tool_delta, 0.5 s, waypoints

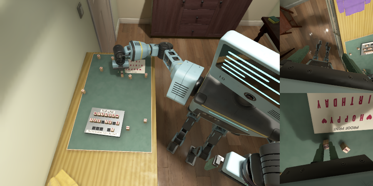R -135 905 757, 0 100 -1, 99 1 11, 17. L 251 503 35, 0 100 0, -84 0 53, 110. Base. Camera 949, 0 84 54, 100 0 0

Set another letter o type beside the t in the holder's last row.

R431484447500500475483 B500500500
